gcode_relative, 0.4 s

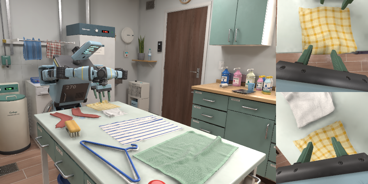R 651 0 926, 14 5 -99, -23 -97 -8, 55. L 505 39 925, 47 -1 -88, -23 -97 -11, 55. Base. Camera 1949 -785 1300, -74 64 -20, 65 76 3

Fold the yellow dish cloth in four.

T1 G91 G1 X10.7 Y17.3 Z-13.3 A-3.7 B0.2 C11.9 S55.2
T2 G91 G1 X8.1 Y-18.8 Z-14.0 A-4.1 B-0.6 C11.5 S54.5
